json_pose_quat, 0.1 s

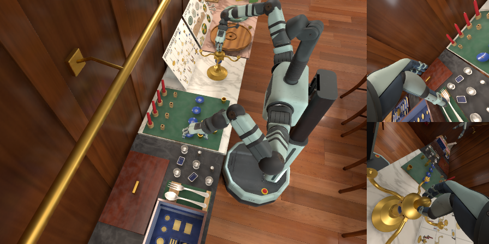R 451 -394 228, 0 0 -100, 12 99 0, 23, tips 12 21 104, 20 56 105, 5 57 105, -8 34 49. L 424 368 355, 0 0 -100, -100 -1 0, 81, tips 13 10 103, 18 -89 104, 3 -89 105, -11 -90 102. Base. Camera 296 947 1344, 17 -53 -83, -96 -27 -2
{"right": {"position": [0.451, -0.394, 0.228], "rotation": [0.002, -0.060, -0.998, 0.000], "gripper": 0.023, "thumb": [0.012, 0.021, 0.104], "index": [0.020, 0.056, 0.105], "middle": [0.005, 0.057, 0.105], "ring": [-0.008, 0.034, 0.049]}, "left": {"position": [0.424, 0.368, 0.355], "rotation": [0.001, -0.709, 0.705, 0.001], "gripper": 0.081, "thumb": [0.013, 0.010, 0.103], "index": [0.018, -0.089, 0.104], "middle": [0.003, -0.089, 0.105], "ring": [-0.011, -0.090, 0.102]}, "base": [0.000, 0.000, 0.000]}

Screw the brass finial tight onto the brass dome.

{"right": {"position": [0.451, -0.395, 0.229], "rotation": [0.001, -0.287, -0.958, 0.003], "gripper": 0.008, "thumb": [0.015, 0.043, 0.097], "index": [0.018, 0.045, 0.102], "middle": [0.005, 0.046, 0.101], "ring": [-0.008, 0.035, 0.048]}, "left": {"rotation": [0.002, -0.709, 0.705, 0.001]}}
